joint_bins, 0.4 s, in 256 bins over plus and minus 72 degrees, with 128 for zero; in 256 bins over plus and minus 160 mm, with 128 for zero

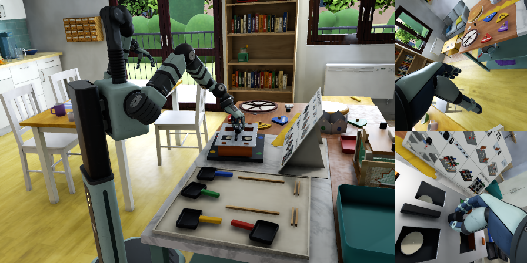R joints 133 -13 18 93 50 -31 65, 533 -194 954, 0 0 -100, 28 -96 0, 21, tips 12 22 104, 20 54 105, 5 56 105, -9 36 47. L joints 161 -7 -86 110 -78 -31 -15, 346 424 1200, 0 0 -100, -100 0 0, 81, tips 13 10 103, 18 -89 104, 3 -89 105, -11 -90 102. Torso joints 719. Base. Camera -368 -1379 1518, 46 81 -36, 86 -51 -5

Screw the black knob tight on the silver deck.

126 127 127 123 131 122 131 19 128 128 128 128 128 128 128 128 128 128 128 128 128 128 128 128 128 128 128 255 128 128 128 128 128 128 128 128 128 128 128 128 128 128 128 128
